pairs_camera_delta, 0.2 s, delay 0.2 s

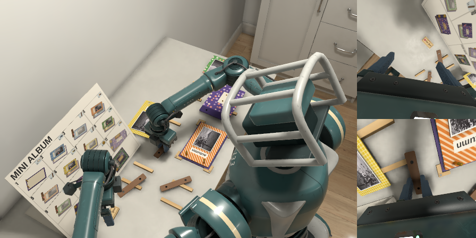R -57 103 1380, 6 57 82, 81 46 -37, 21. L -196 239 1052, 1 64 77, -13 -76 64, 110. Base. Camera 1149, 0 -63 -77

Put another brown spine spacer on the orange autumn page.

R: position x=+8 y=-16 z=-32 rotation rx=-0.6 ry=+4.3 rz=+5.9 grip=-21 | base forward=+0 left=+0 turn_left=+0.0
